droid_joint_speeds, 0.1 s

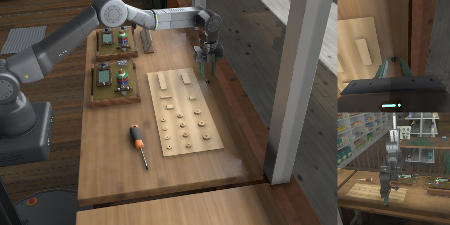R joints -16 75 23 0 82 -74, 804 143 34, 0 0 -100, 100 -1 0, 35. Torso joints 503. Base. Camera 480 -1080 815, 10 79 -61, 99 -16 -4

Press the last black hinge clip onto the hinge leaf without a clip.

[0.01, 0.06, 0.03, 0.00, -0.09, -0.01, 0.74, 0.000, 0.000, 0.000, 0.00]
